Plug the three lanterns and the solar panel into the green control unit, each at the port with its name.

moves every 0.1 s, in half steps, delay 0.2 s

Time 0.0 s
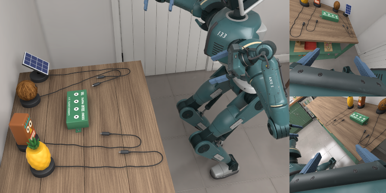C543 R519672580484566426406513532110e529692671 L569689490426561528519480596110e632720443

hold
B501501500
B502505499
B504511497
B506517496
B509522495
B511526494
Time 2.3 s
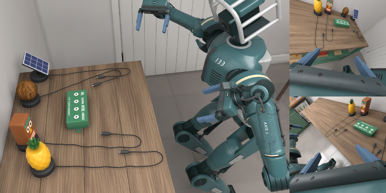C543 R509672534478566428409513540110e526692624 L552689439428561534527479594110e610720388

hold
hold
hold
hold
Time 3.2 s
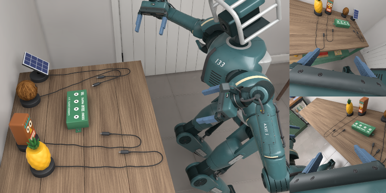C543 R506675534474566430411512544096e527693624 L551689439428561534527480594110e609720387

R412586524513534501482
R410588524511532500500
R411588522510532497486
R412590520510530497500
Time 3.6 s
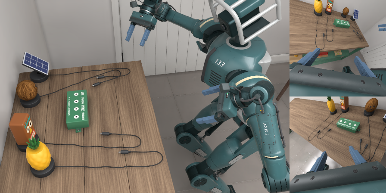C543 R489691539459572443423507564066e529699627 L551689439428561534527480594110e609720387

R414590519510526497490
R416592515507522499500
R419594512505520498495
R426594506505518498500
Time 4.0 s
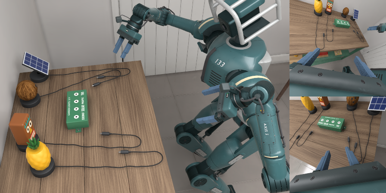C543 R471710543450576458438503579043e528705625 L551689439428561534527480594110e609720387

R437590500504514500500
R455570494502508501500
R474546494
R489520495
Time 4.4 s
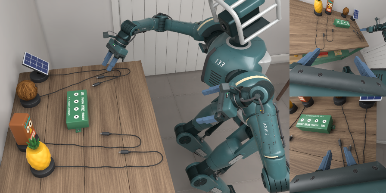C543 R455730545447578468449500586038e525712621 L551689439428561534527480594110e609720387

R496506498
hold
R500500500
R498502499500500500497
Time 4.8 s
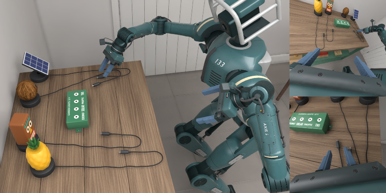C543 R452736544446578469450500586038e525715619 L551689439428561534527480594110e609720387

R491508496
R482520491500500500496
R474534485
R468544483501500498497
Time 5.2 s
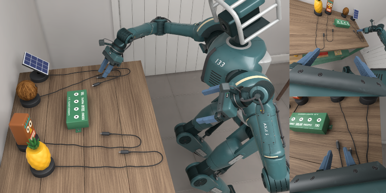C543 R451738543446578469450500586031e524715619 L551689439428561534527480594110e609720387

R470544483
R477538486
R486528492
R493518497
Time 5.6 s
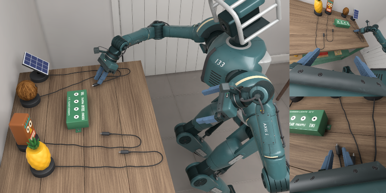C543 R445746540447579469450500586028e522718614 L551689439428561534527480594110e609720387

hold
hold
hold
R500502500498498499472
hold
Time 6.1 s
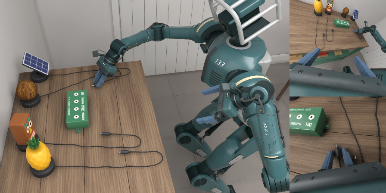C543 R443749539447579469450500586028e522720612 L551689439428561534527480594110e609720387

R500502500500500500500
hold
hold
hold
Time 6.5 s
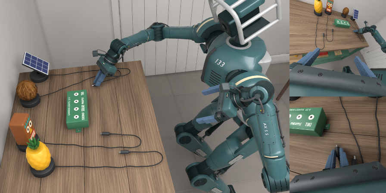C543 R443749540447579469449500586013e522720613 L551689439428561534527480594110e609720387

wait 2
R500486496505492504500
R501468492510482508500
R500446485520468515500
R501436477529456523500
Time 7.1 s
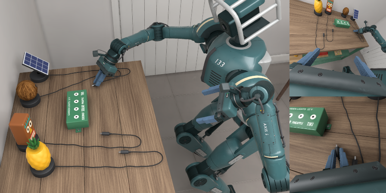C543 R443748539446578468446497584012e522719612 L551689439428561534527480594110e609720387

R502434468534448527500
R504440463538446529500
R503446460538446529500
R504452458538446529500e486458481
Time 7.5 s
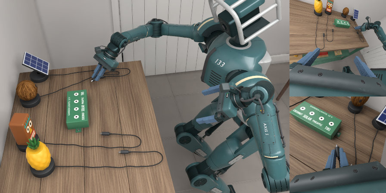C543 R444735534444576467425470559012e519713610 L551689439428561534527480594110e609720387

R504458458540446529500e487460479
R503460456540446529500
R503466456540446529500
R503468456539448531500
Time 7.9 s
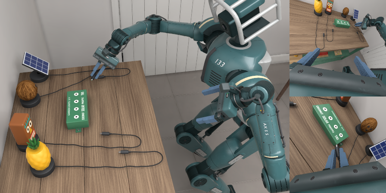C543 R444725525441574466419442514012e516704606 L551689439428561534527480594110e609720387

R503474456541448532500
R502476453541448532500
R502480453542450530500
R501486455542450530500
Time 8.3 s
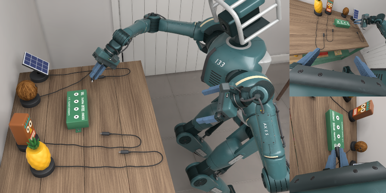C543 R445719515439571465438429466012e513699600 L551689439428561534527480594110e609720387

R500490452544450531500
R500494452543452533500
R499498450543452533500
R495504448545452534500
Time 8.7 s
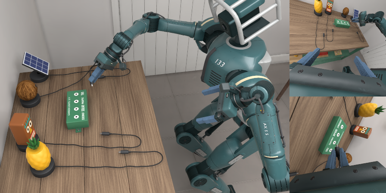C543 R445716505436568464474436427012e511694593 L551689439428561534527480594110e609720387

R490510446545452532500
R484518444545454532500
R472528437545454532500
R462540430544456531500
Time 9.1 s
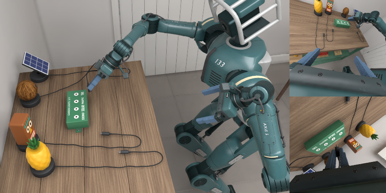C543 R443717494434565462516463408012e510691585 L551689439428561534527480594110e609720387

R449550434535466525500
R445552445523478518500
R454540464511488509500
R471526482
